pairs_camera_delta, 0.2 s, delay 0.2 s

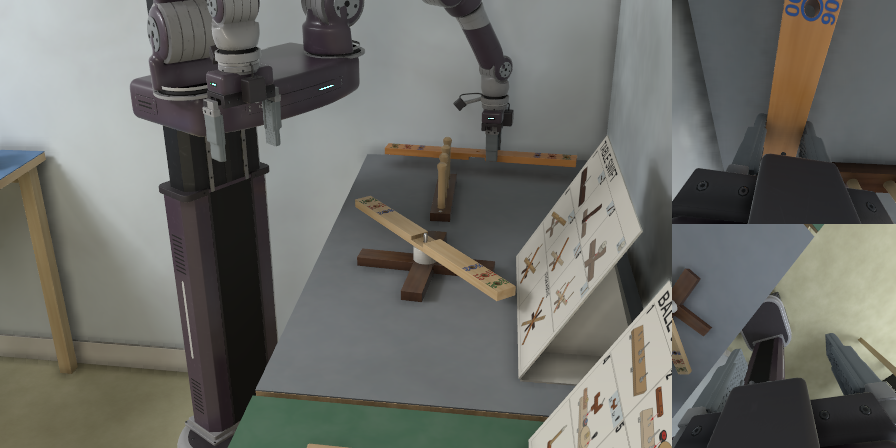R -143 -127 1267, 4 91 41, -77 29 -57, 94. L 404 -182 2036, 5 91 42, -33 41 -85, 40. Base. Camera 739, -4 -91 -41

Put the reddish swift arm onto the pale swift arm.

R: position x=-1 y=+1 z=-1 rotation rx=+0.1 ry=+0.1 rz=-0.1 | L: position x=-40 y=-63 z=-93 rotation rx=-0.4 ry=-3.3 rz=-1.0 grip=-38 | base forward=+0 left=+0 turn_left=+0.0
